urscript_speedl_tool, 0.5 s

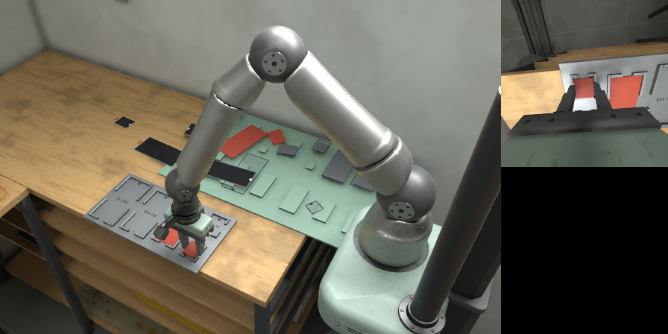R -159 960 732, 0 100 1, -87 0 50, 35. Base. Camera 990, -1 69 73, 100 1 0

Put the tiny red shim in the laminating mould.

speedl(in_tool([0.005, -0.001, 0.000, 0.00, 0.00, 0.00]), a=5)
rq_move(182)
set_base([0.000, 0.000, 0.000])
